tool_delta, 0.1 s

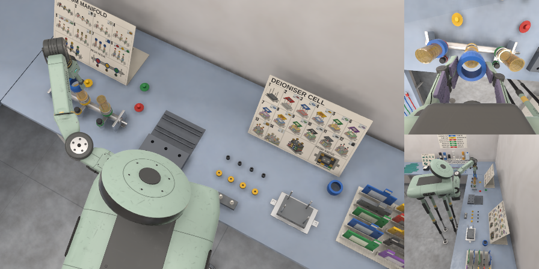R -542 1559 905, 0 100 0, 92 0 -39, 55. Base. Camera 1771, -2 92 40, 100 2 0

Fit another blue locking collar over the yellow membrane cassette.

R500500512500500500490
